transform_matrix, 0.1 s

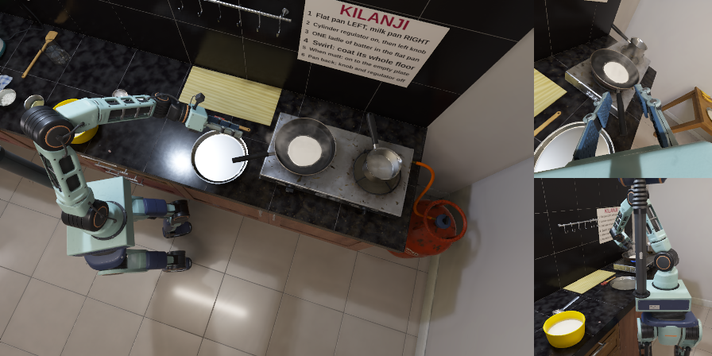R 562 227 1128, 83 -26 -49, 13 -77 63, 50. Base. Camera 586 -309 2244, 5 28 -96, 98 -18 0
matrix: 0.539 0.133 0.832 0.562 0.586 -0.769 -0.257 0.227 0.605 0.625 -0.492 1.128; gripper: 0.050
base: 0.000 0.000 0.000

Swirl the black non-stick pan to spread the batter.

matrix: 0.542 0.134 0.830 0.565 0.584 -0.770 -0.257 0.226 0.605 0.624 -0.495 1.126
base: 0.032 -0.019 0.000
